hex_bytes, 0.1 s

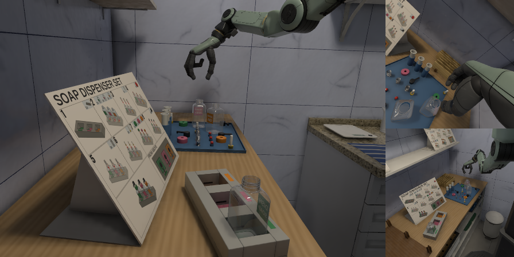R 37 111 1174, 0 100 -1, -99 0 -12, 42, tips 20 25 148, 31 87 150, 8 86 150, -14 48 80. Base. Camera 341, 1 28 96, 100 -4 0

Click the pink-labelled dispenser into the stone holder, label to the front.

7D27F88658027FE7F3A15800800800800800800800800800800800800800800800
